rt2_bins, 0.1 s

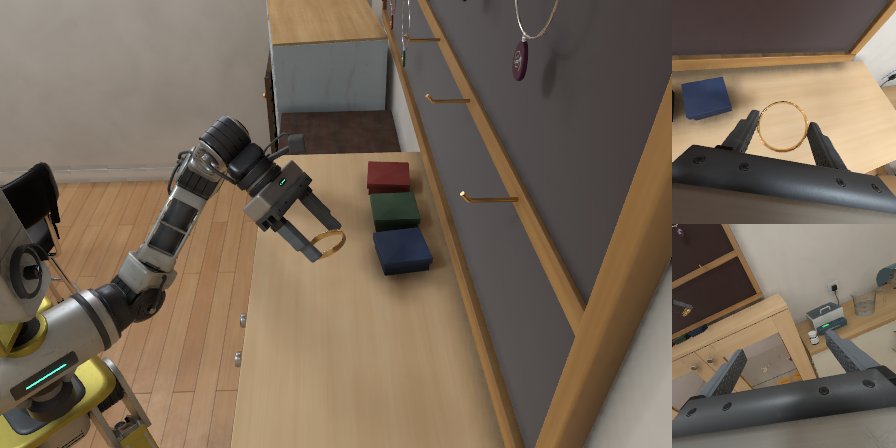R 383 -299 49, 77 63 -12, 61 -78 -17, 110. L 450 377 162, 71 25 -66, 35 -94 2, 67. Camera 940 -104 724, -55 57 -61, 73 69 -1

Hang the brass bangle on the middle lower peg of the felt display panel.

0 128 128 128 128 128 128 0 123 136 138 128 117 137 109
